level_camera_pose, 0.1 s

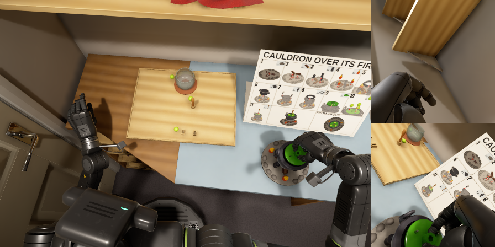R 331 785 208, -1 100 0, -37 -1 93, 5, tips 16 33 124, 16 60 125, 7 45 62, -10 43 56, -22 42 51. L -387 773 405, -25 24 94, 9 97 -23, 22, tips 15 -21 124, 15 -72 125, 7 -43 74, -10 -40 66, -22 -39 60. Base. Camera 927, -4 93 37, 100 4 0
R583696302499600500463499593005t500500500i500500500m500500500r500500500l500500500 L403693351475524594509597477022t500500500i500500500m500500500r500500500l500500500 B500500500

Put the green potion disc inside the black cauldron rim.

R583697302500600500463500593000t501511496i502489496 Lt500499500r500500499l501500499
